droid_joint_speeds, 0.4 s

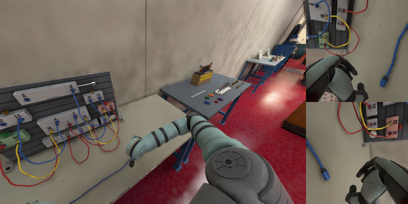R joints 51 53 -75 121 56 -124 106, 430 -249 75, 3 -58 -82, 100 7 -1, 13, tips 14 21 91, 14 57 92, 5 36 62. L joints 68 51 -96 125 77 -135 139, 387 238 77, -5 57 -82, -100 -7 1, 13, tips 14 -22 90, 14 -57 91, 5 -37 62. Torso joints 291. Base. Head -38 31. Camera 106 -55 637, 64 -52 -57, -61 -79 5

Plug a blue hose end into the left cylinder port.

[-0.07, -0.16, -0.16, -0.17, -0.22, 0.10, 0.07, 0.84, 0.000, 0.000, 0.000, 0.000, 0.000, 0.000, 0.000, 0.000, 0.000, -0.19, 0.01, -0.11, -0.16, -0.44, 0.30, -0.17, 0.84, 0.000, 0.000, 0.000, 0.000, 0.000, 0.000, 0.000, 0.000, 0.000, 0.002, 0.000, 0.000, 0.000, 0.00, 0.00]
